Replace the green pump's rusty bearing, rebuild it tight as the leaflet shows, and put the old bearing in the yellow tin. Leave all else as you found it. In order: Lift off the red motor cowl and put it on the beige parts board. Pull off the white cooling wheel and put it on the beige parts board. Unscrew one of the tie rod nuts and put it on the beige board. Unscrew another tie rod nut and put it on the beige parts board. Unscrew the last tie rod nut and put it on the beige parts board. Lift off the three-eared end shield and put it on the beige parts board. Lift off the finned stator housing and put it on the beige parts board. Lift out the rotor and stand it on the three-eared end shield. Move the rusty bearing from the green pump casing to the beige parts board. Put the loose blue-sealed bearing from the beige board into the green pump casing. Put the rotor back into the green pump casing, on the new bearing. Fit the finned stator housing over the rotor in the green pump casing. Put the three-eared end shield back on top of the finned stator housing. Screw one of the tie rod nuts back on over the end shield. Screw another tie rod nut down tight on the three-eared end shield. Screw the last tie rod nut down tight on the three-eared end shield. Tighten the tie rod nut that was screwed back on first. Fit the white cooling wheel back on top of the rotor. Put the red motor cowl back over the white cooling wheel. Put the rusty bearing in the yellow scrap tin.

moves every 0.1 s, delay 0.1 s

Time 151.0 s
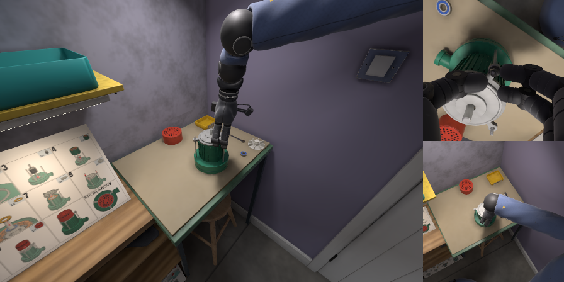C537 R510591376494600506464503407012t500481659i515517660m485516660e616478341 E492536

R502499501497547503500e502499498
R502498500497547503500
R502498501497548503500e505505501
R503500501497548503500
R502499500497548503500e505509503
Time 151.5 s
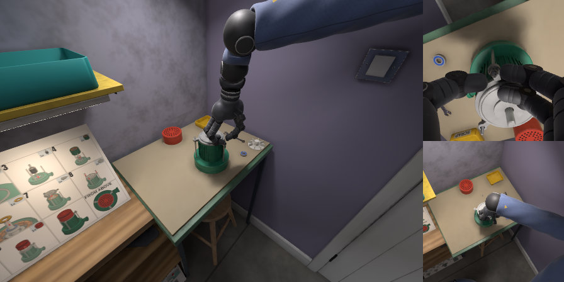C537 R512591377493600506405495469012t500481659i515517660m485516660e618479341 E492536

R502500498497549503500
R502500497497549503500e506509502
R503500497497548503500
R502499497497548503500e505508502
R501500497497547503500
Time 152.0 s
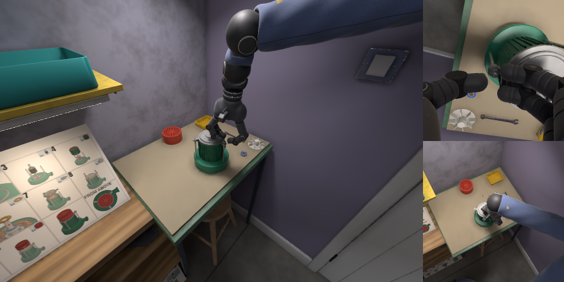C537 R514591377493600507418491556012t500481659i515517660m485516660e621483342 E492536

R500500497498532502500
R500499498
R499498499500502500500
hold
Rt500503499i500498500m500498500
